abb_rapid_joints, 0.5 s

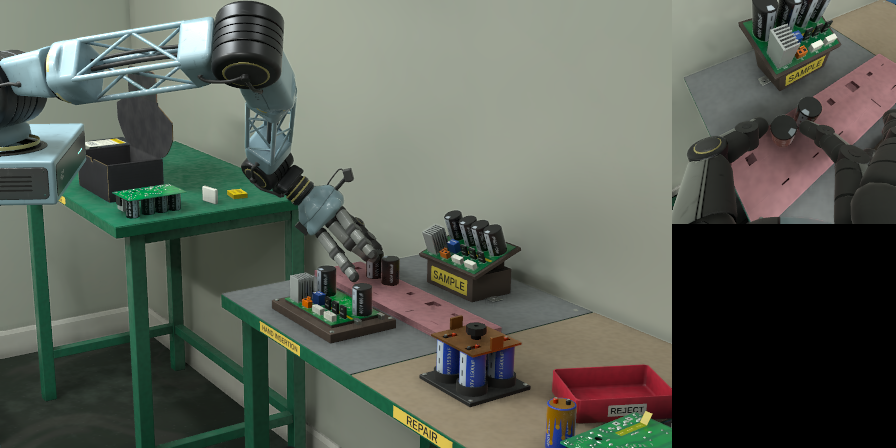R joints 26 76 55 121 33 -75 36, 755 145 70, 76 -13 -64, -17 -99 0, 42, tips 0 -34 176, 30 124 157, 0 31 178, -30 121 161. Torso joints 591. Base. Camera 536 -2034 748, 6 96 -27, 100 -7 0
MoveAbsJ [26.2,75.8,54.9,120.9,33.3,-75.0,36.2], vmax, fine, tool0;
g_MoveTo 41.8;
Set_thumb [0.0,-33.7,175.7];
Set_index [30.3,124.0,156.9];
Set_middle [0.0,31.5,177.6];
Set_ring [-30.3,120.6,160.6];
Set_torso [590.8];
Set_base [0.0,0.0,0.0];

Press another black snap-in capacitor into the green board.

MoveAbsJ [26.2,76.0,54.6,120.9,32.7,-74.6,36.3], vmax, fine, tool0;
g_MoveTo 34.8;
Set_thumb [0.0,-28.8,175.7];
Set_index [30.3,124.3,157.2];
Set_middle [0.0,28.1,177.6];
Set_ring [-30.3,124.4,156.9];
